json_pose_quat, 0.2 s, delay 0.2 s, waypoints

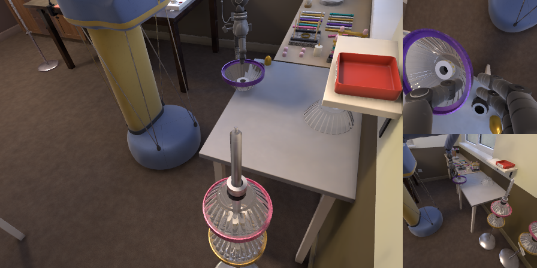R 603 83 829, 13 -21 -97, -50 83 -25, 27, tips 0 -25 176, 15 24 178, -15 24 178. Base. Camera 1082 -972 1500, -42 56 -71, 85 51 -10
{"arm": {"position": [0.603, 0.083, 0.829], "rotation": [0.035, -0.265, 0.956, -0.121], "gripper": 0.027, "thumb": [0.000, -0.025, 0.176], "index": [0.015, 0.024, 0.178], "middle": [-0.015, 0.024, 0.178]}, "base": [0.000, 0.000, 0.000]}

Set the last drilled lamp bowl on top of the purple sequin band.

{"arm": {"position": [0.603, 0.083, 0.833], "rotation": [0.037, -0.265, 0.957, -0.115], "thumb": [0.000, -0.025, 0.177], "index": [0.015, 0.024, 0.177]}}
